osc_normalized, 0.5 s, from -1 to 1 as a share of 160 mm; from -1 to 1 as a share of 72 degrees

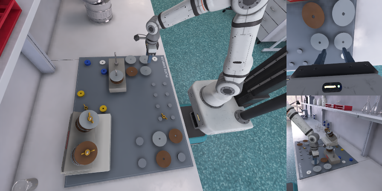R 441 -288 83, 0 0 -100, -1 -100 0, 54. Base. Camera 618 297 710, -15 -44 -89, -99 13 10

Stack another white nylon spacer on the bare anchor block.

[-0.365, -0.262, -0.184, 0.000, 0.000, 0.000, 0.02, 0.000, 0.000, 0.000]
